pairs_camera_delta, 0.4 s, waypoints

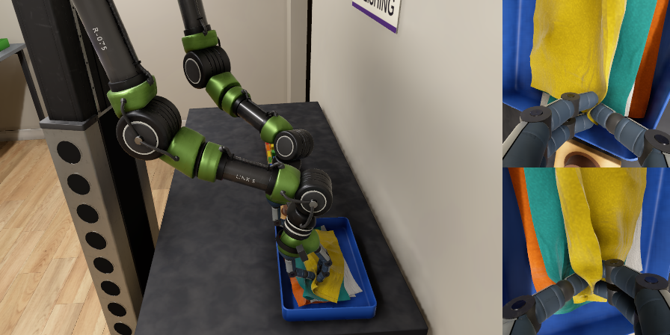R 144 245 939, 38 75 54, 91 -40 -8, 0, tips 0 -5 141, 12 7 144, -12 9 145. L 125 154 1091, 39 80 45, -91 40 8, 0, tips 0 12 142, 12 3 145, -12 1 143. Base. Camera 737, -5 -86 -50

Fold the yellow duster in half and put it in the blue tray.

R: position x=-5 y=+3 z=+1 rotation rx=+0.0 ry=-0.1 rz=+0.4 thumb thumb_x=+0 thumb_y=+18 thumb_z=-10 index index_x=+0 index_y=-16 index_z=-8 middle middle_x=+0 middle_y=-18 middle_z=-9 | L: position x=-6 y=+3 z=+1 rotation rx=-0.4 ry=-0.4 rz=+0.1 thumb thumb_x=+0 thumb_y=-21 thumb_z=-11 index index_x=+0 index_y=+17 index_z=-11 middle middle_x=+0 middle_y=+14 middle_z=-8 | base forward=+0 left=+0 turn_left=+0.0
